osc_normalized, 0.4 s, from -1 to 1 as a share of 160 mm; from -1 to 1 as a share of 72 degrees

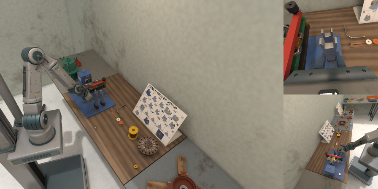R 444 261 955, 61 24 -76, 33 -94 -3, 31. Base. Camera 365 -853 2033, 30 67 -68, 94 -33 9

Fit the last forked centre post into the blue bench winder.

[-0.029, 0.001, -0.008, -0.005, -0.033, 0.002, 0.61, 0.000, 0.000, 0.000]
